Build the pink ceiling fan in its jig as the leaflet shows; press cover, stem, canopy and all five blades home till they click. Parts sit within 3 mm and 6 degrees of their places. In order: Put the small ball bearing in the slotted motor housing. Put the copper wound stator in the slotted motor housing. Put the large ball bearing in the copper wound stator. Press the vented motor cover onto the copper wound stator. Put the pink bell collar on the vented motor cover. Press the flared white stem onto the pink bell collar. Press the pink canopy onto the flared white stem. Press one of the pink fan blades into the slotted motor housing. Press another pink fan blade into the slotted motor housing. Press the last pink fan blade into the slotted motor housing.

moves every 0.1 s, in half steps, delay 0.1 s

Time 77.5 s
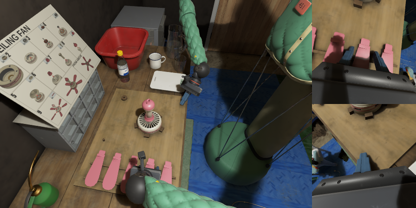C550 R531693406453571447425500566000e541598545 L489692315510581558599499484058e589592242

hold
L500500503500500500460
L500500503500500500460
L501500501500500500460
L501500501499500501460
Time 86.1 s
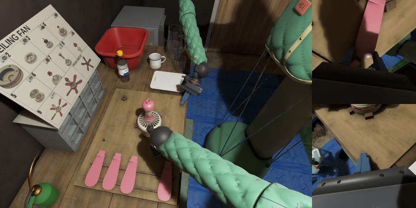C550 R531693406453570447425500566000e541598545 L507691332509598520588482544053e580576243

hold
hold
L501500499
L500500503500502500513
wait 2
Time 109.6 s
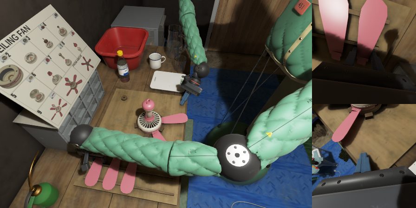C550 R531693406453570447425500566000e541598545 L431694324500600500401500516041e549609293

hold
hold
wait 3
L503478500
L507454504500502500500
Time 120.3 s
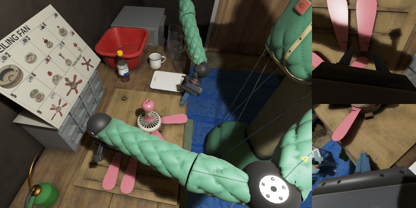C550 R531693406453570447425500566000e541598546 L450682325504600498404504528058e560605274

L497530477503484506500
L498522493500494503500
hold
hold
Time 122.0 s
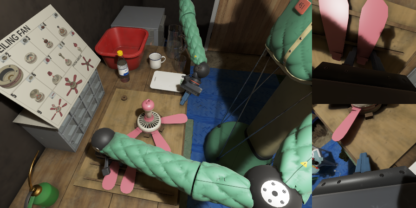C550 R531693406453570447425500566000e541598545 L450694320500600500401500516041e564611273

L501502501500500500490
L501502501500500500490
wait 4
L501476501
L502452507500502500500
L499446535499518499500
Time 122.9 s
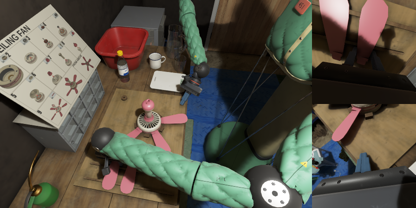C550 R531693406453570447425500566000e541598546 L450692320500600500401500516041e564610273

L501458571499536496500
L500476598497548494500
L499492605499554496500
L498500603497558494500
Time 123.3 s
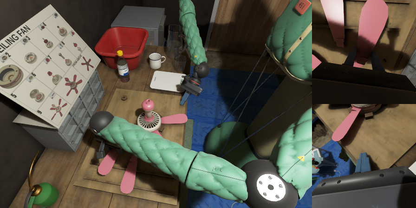C550 R531693406453570447425500566000e541598546 L450683333502600499408502539041e559607277

L493500599497562494500
L490500588496564496500
L493502579497564497500
L496500571496562499500
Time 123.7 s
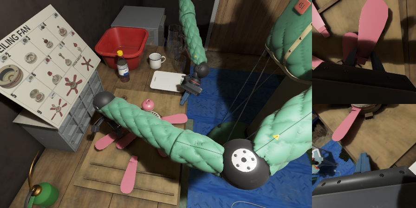C550 R531693406453570447425500566000e541598545 L449683355505600495435507576041e550606289

L501500568496564499500
L508502566494566497500
L515500562494564500500
L522502560494564500500
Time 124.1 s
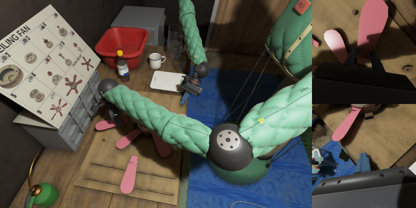C550 R531693406453570446425500566000e541598545 L449683369503599489478511597041e544603299

L531506555494564500500
L535508550494562500500
L536512543496556501500
L532526531497542500500
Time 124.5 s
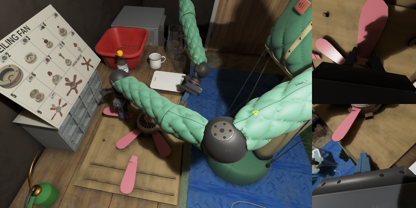C550 R531693406453570446425500566000e541598545 L454684382496599485525516596041e542601302

L523538514499524499500
L520532500500512500500
L518514493
hold
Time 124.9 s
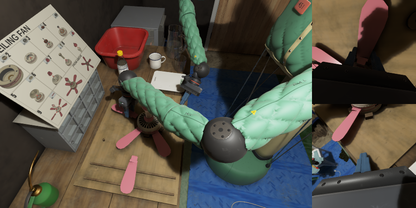C550 R531693406453570446425500566000e541598545 L460690386492598484545517588041e543603302

L506502497
hold
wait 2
L507502498
L514502497
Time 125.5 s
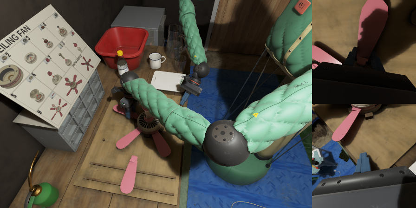C550 R531693406453570446425500566000e541598545 L461690385492599485545517588041e543603300

L514502494
L511500494
L508502497
hold
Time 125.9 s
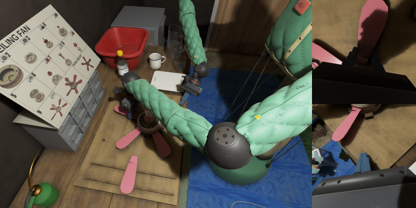C550 R531693406453570446425500566000e541598545 L463690384492599485545517588041e544604298

hold
hold
L507500496
L513500493500498500500
L515502490
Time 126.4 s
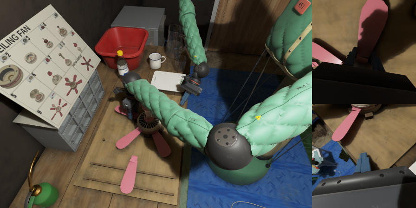C550 R531693406453570446425500566000e541598545 L464690384492599485545517588041e545604298

L514502491500498500500
hold
L504500499
hold
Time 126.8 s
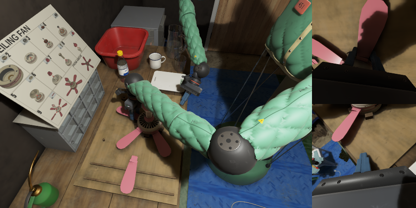C550 R531693406453570446425500566000e541598545 L466690383492599485544517588041e546604296

hold
L503502497500500500535
hold
hold
hold
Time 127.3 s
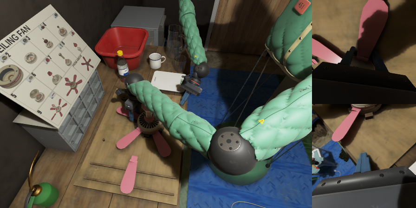C550 R531693406453570446425500566000e541598545 L467691383492599485544517588064e546604295

L499500501
L487502507
L472502515
L452504524
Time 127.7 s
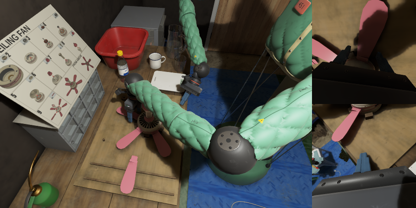C550 R531693406453570446425500566000e541598545 L466691383492599485544517588076e545604296

L440504531500502500500
L434506537
L436504535
L450502526
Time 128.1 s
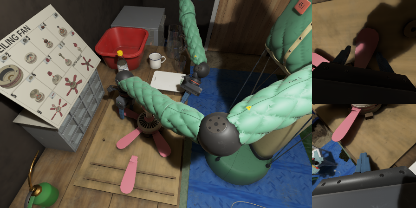C550 R531693406453570446425500566000e541598545 L453691390493599485545517588076e540604309

L465502516
L483502506
hold
L501500499
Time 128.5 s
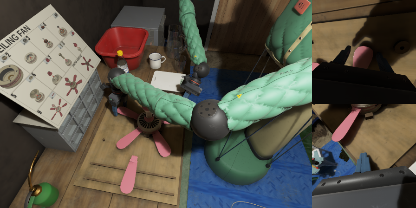C550 R531693406453570446425500566000e541598545 L445692394493599485545517588076e537604318

hold
L501500499500502500460
L501500499500502500460
L501500499500500500460
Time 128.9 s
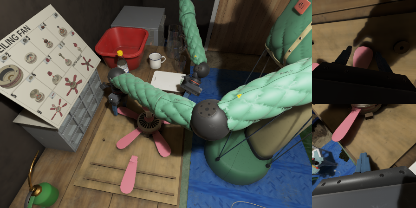C550 R531693406453570446425500566000e541598545 L445692394492599485546517587059e537604318

L501502499500500500460
L503502500500500500490
L503500500500500500490
L501500499500500500490
hold
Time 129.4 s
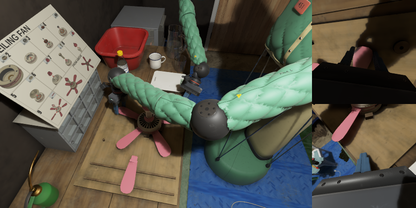C550 R531693406453570446425500566000e541598545 L445692394492598484546517587054e537603318

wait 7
L507496496
L511492494
L514494491
L518500487
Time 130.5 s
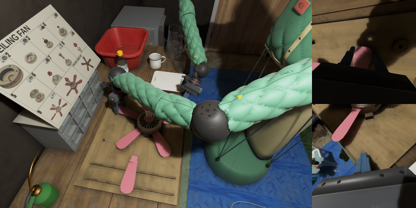C550 R531693406453570446425500566000e541598545 L445690394491598485546517587054e537603317

hold
L517506488
hold
hold
L510506493
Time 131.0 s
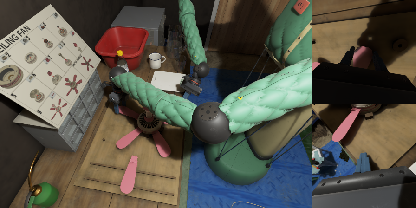C550 R531693406453570446425501566000e541598546 L446690394490598486546517587053e537603315

L503506494
L499504499
L494502500
L493500502
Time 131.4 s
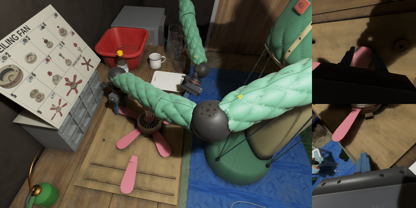C550 R531693406453570446425500566000e541598545 L445691394492598485545517588054e537603317

L496500501
hold
hold
L500500500
L503500500501502501512
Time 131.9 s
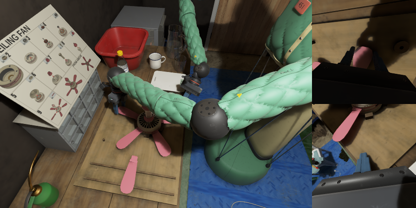C550 R531693406453570446425500566000e541598545 L445691393493598484545517588054e537603319

hold
L501500499
hold
hold
hold
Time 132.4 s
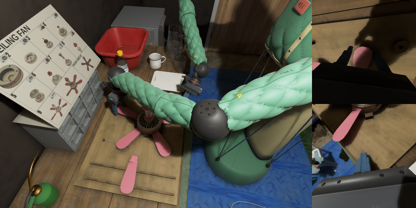C550 R531693406453570446425500566000e541598545 L445691394492599485546517587066e537603318

L503476497
L503452491500496500492
L501450467501478501500
L502468438503458500500
L501484418506444497500
